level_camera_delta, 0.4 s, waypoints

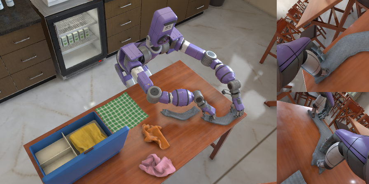R 544 1469 1017, 3 100 -1, 95 -3 -31, 26, tips 15 27 124, 21 67 125, 4 68 125, -13 68 122. L 741 1469 1045, 1 100 -2, -43 3 90, 26, tips 15 -27 124, 21 -67 125, 4 -68 125, -13 -68 121. Base. Camera 1486, 3 77 64, 100 -3 0

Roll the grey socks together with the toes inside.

R501502499500500499491t500504500i500495500m500495500r500494500 L500502500500500500490t500495500i500505500m500505500r500505500
